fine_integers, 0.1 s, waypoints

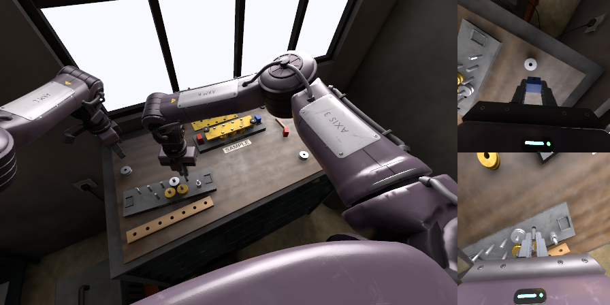R 512 15 93, 0 0 -100, -34 -94 0, 8. L 662 227 122, 0 0 -100, 88 48 0, 29. Base. Camera 130 -23 659, 58 -20 -79, -32 -95 0
51249,1454,9273,30912,-5408,19,815,66153,22728,12215,-16018,-27010,7,2850,0,0,0

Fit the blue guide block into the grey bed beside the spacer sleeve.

51356,1413,8230,30912,-5406,12,0,66175,22690,12237,-16007,-27016,-4,0,-10,-41,4
